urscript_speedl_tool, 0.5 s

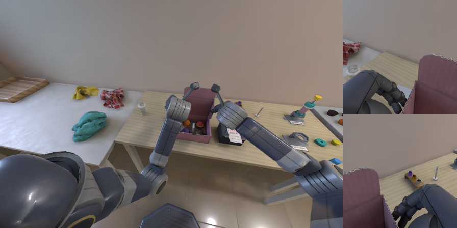R 220 398 431, -27 78 56, 86 -6 50, 9, tips 17 34 124, 25 59 127, 6 56 125, -10 43 56, -22 42 51. L 52 397 462, 45 78 43, 64 6 -77, 9, tips 16 -34 124, 23 -60 126, 6 -57 125, -11 -42 56, -22 -42 51. Base. Camera 579, 0 70 71, 100 0 0

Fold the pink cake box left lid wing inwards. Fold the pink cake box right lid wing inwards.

speedl(in_tool([-0.090, -0.054, 0.024, -0.17, 0.27, -0.13]), a=5) # right
rq_move(255) # right
set_thumb([0.000, 0.000, 0.000]) # right
set_index([0.000, -0.007, -0.004]) # right
set_middle([0.000, 0.000, 0.000]) # right
set_ring([0.000, 0.000, 0.000]) # right
set_little([0.000, 0.000, 0.000]) # right
speedl(in_tool([-0.089, 0.054, 0.021, 0.19, 0.27, 0.12]), a=5) # left
rq_move(255) # left
set_thumb([0.000, 0.004, 0.000]) # left
set_index([0.001, 0.003, -0.003]) # left
set_middle([0.000, 0.000, 0.000]) # left
set_ring([0.002, 0.004, 0.020]) # left
set_little([0.001, 0.006, 0.018]) # left
set_base([0.000, 0.000, 0.000])
